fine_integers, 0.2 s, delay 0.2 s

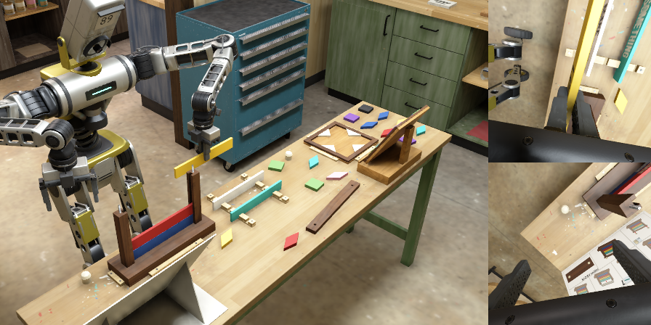R 420 -330 331, 0 0 -100, 49 87 0, 110. L 387 189 208, 0 0 -100, 100 -2 0, 8. Base. Camera 1506 -862 1225, -55 62 -56, 74 67 1
42025,-33003,33060,-7915,-30395,42,11000,38677,18911,20769,-22444,-21964,-52,842,0,0,0

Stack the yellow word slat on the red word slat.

42026,-33006,33093,-7917,-30401,27,11000,38838,8394,27887,-22462,-21982,6,42,9,-2,-1
